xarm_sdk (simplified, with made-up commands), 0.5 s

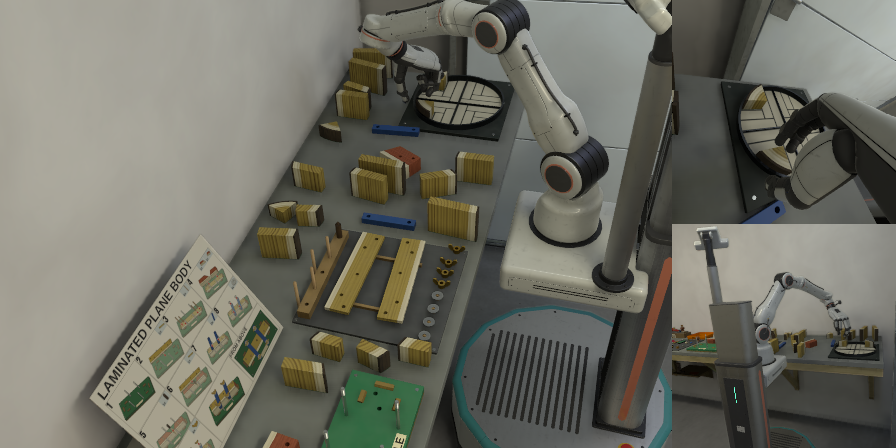R 535 -408 959, 3 -2 -100, -68 -74 0, 50, tips 21 31 176, 34 103 178, 8 102 178, -14 57 94, -30 56 84. Base. Camera 52 1382 2164, 30 -67 -68, -94 -32 -9
arm.set_servo_cartesian([535.1, -407.7, 959.0, -179.8, -2.2, -42.6])
arm.set_gripper_position(313)
arm.move_thumb(21.4, 30.9, 176.3)
arm.move_index(34.1, 102.6, 178.2)
arm.move_middle(8.4, 102.3, 177.9)
arm.move_ring(-13.9, 57.2, 93.9)
arm.move_little(-30.2, 55.7, 84.0)
base.move(0.0, 0.0, 0.0)

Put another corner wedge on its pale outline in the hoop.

arm.set_servo_cartesian([636.0, -347.2, 977.1, -180.3, -10.6, -29.5])
arm.move_thumb(21.6, 30.9, 176.4)
arm.move_index(33.3, 102.9, 178.2)
arm.move_middle(8.5, 103.1, 177.9)
arm.move_ring(-14.0, 57.4, 93.3)
arm.move_little(-29.7, 55.4, 84.5)
base.move(-0.1, 0.1, 0.0)
